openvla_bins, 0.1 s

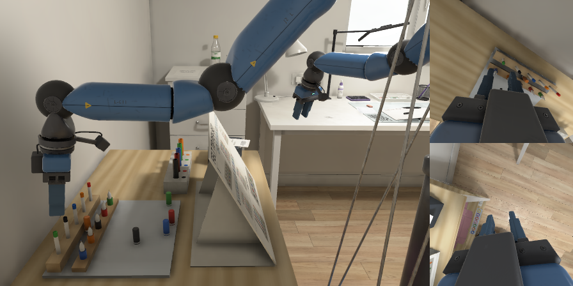R 334 -112 1412, -13 78 61, 86 -22 46, 34. L -329 129 757, -13 94 30, -36 -33 87, 34. Base. Camera 1345, 1 -94 -35

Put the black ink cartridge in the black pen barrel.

128 128 128 128 128 128 93 128 128 128 128 128 128 93 124 131 123
